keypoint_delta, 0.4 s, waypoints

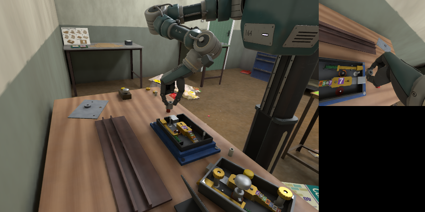R 51 260 558, 0 100 1, -100 0 3, 7, tips 16 31 124, 16 61 125, 7 45 63, -10 42 56, -22 42 51. Base. Camera 361, 2 45 89, 100 -4 0

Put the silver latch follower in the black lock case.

R509497476493500503507500494t501510497i502490497m500499500r499500501l500500500 B500500500
